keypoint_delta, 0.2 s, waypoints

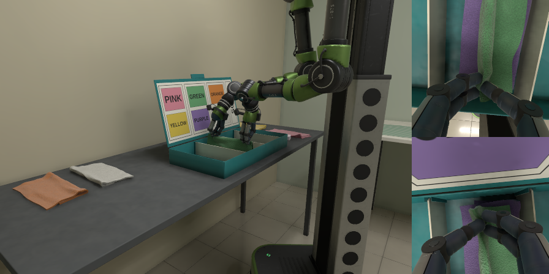R 34 306 1327, -26 94 22, 63 -1 78, 0, tips 0 -2 141, 12 10 144, -12 11 145. L 183 306 1209, -13 99 8, 62 2 79, 0, tips 0 9 144, 12 -5 147, -12 -7 147. Base. Camera 399, 0 23 97, 100 0 0

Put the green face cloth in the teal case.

R491517489500500500500500501t500520488i500482491m500481492 L492518489499499500499499500t500473483i500525486m500525486 B500500500
